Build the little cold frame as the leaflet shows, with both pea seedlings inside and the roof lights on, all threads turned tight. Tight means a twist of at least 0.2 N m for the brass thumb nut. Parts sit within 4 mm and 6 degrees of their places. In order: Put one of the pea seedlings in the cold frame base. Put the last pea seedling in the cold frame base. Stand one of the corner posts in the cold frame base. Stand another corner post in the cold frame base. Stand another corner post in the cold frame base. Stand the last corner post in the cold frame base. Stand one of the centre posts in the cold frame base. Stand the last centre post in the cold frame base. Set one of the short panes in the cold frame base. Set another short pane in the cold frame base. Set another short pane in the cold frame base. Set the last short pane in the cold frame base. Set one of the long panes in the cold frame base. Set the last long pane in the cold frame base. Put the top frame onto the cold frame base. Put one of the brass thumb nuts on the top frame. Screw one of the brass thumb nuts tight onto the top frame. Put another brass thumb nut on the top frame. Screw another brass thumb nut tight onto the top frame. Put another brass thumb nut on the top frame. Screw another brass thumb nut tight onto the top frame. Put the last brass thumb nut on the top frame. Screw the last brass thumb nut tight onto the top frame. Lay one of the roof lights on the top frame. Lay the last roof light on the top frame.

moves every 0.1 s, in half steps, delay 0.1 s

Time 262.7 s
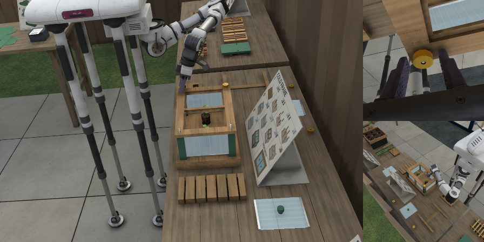C534 R471719630468595500497500400042e522656713

R503502501500500478500e497480481
R503502501499500471500e505492473
R503502501498500470500e507498468
R503500501500500473500e508502467
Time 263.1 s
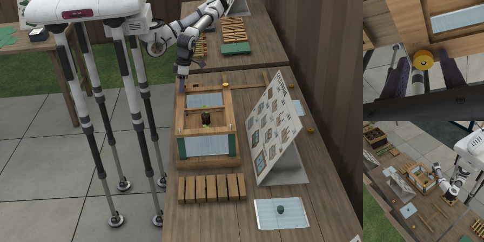C534 R471719630486599500497500400042e523653708

R503500501500500478500e509508469
R502500499500500487500e511514477
R500500500499500494500e508516485
R500500500e504510494
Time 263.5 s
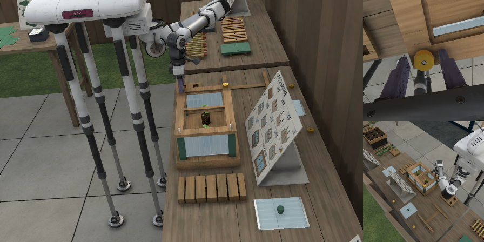C534 R472719630499600500497500400042e525656703

Re501506497
hold
hold
hold
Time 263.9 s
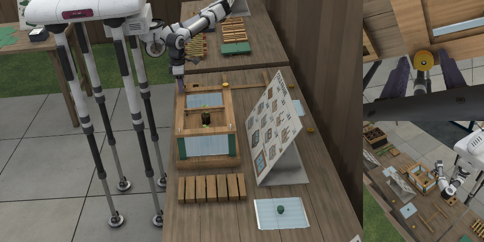C534 R472719630500600500497500400042e525656703

R500500500500494500495
R500500500500484500500
R500502500500460500500
R500502500500438500500
R500500500500426500500e485464505
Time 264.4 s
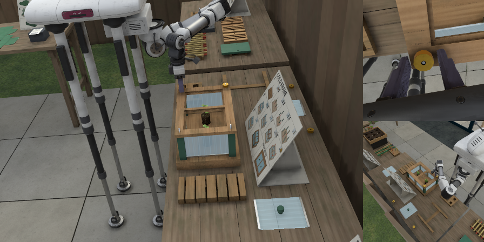C534 R472720630500600500518500402037e523652704

R500500500500428500500e493482504
R500500500500454500500
hold
hold
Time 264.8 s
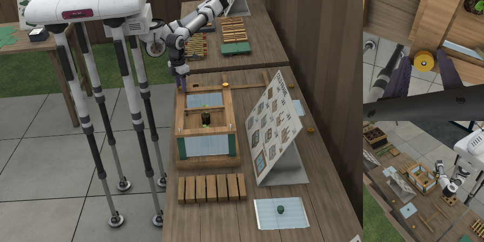C534 R472720630500600500556500417037e522649704

hold
R500500500500506500463
R500500500500520500500e508518498
R500500500500558500500
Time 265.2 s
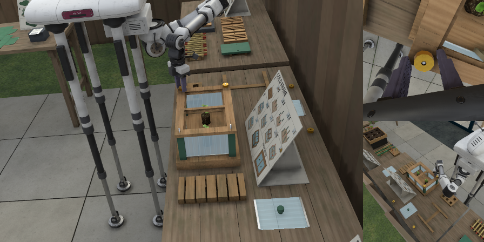C534 R472720630500600500553500415037e522650704

R502500499500596500500
R502500499500614500500e522558487
R500500500499618498500
R500500500499618498500e517556485
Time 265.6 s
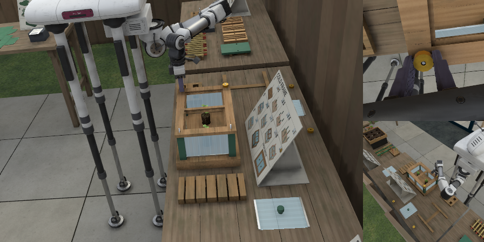C534 R472720630500600500476500403026e527662702

R500500500502618499500
R500498500502618499500e515560481
R500498500499618498500
R500498500500620500500e504522494
